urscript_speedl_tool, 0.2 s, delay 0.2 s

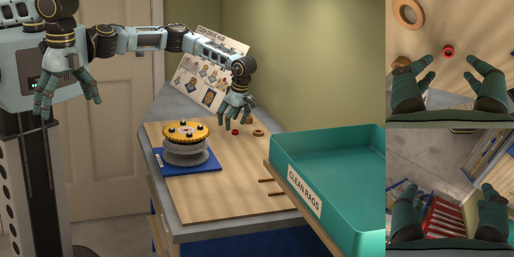R -277 413 1046, 0 100 0, 72 0 69, 112, tips 19 -66 131, 19 66 131, -19 66 131, -19 -66 131. L 142 730 1676, -14 98 15, -72 0 -69, 59, tips 19 38 131, 19 -38 131, -19 -37 131, -19 37 131. Base. Camera 785, 0 41 91, 100 0 0

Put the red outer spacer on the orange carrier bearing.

speedl(in_tool([0.000, 0.000, 0.000, 0.00, 0.00, 0.00]), a=5) # right
rq_move(0) # right
set_thumb([0.000, 0.000, 0.000]) # right
set_index([0.000, 0.000, 0.000]) # right
set_middle([0.000, 0.000, 0.000]) # right
set_ring([0.000, 0.000, 0.000]) # right
speedl(in_tool([0.004, -0.013, 0.030, 0.00, 0.00, 0.00]), a=5) # left
rq_move(139) # left
set_thumb([0.000, -0.036, 0.000]) # left
set_index([0.000, 0.033, 0.000]) # left
set_middle([0.000, 0.037, -0.002]) # left
set_ring([0.000, -0.033, 0.000]) # left
set_base([0.000, 0.000, 0.00])
